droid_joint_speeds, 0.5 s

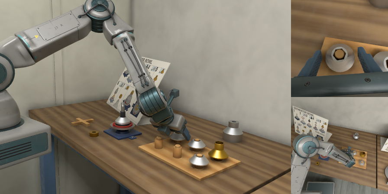R joints 14 59 -44 110 118 66 43, 542 -339 839, 74 4 -68, 6 -100 1, 70. Torso joints 525. Base. Camera -319 -883 1201, 76 61 -22, 63 -77 3

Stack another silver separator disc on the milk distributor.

[-0.01, -0.04, -0.01, 0.02, -0.01, -0.02, 0.02, 0.52, 0.000, 0.000, 0.000, 0.000]
